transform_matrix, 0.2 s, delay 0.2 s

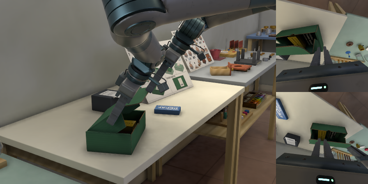R 547 28 969, 54 9 -84, -17 98 0, 14. L 600 223 912, 52 -7 -85, -12 98 -15, 14. Base. Camera 130 1098 1278, 38 -88 -27, -92 -40 -2
right matrix: -0.827 -0.173 0.535 0.547 -0.145 0.985 0.094 0.028 -0.544 0.000 -0.839 0.969; gripper: 0.014
left matrix: -0.844 -0.122 0.523 0.600 -0.184 0.981 -0.067 0.223 -0.505 -0.152 -0.850 0.912; gripper: 0.014
base: 0.000 0.000 0.000

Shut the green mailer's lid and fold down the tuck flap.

right matrix: -0.827 -0.172 0.535 0.547 -0.145 0.985 0.093 0.028 -0.543 -0.001 -0.840 0.968
left matrix: -0.964 -0.133 0.228 0.655 -0.195 0.941 -0.275 0.224 -0.178 -0.310 -0.934 0.917
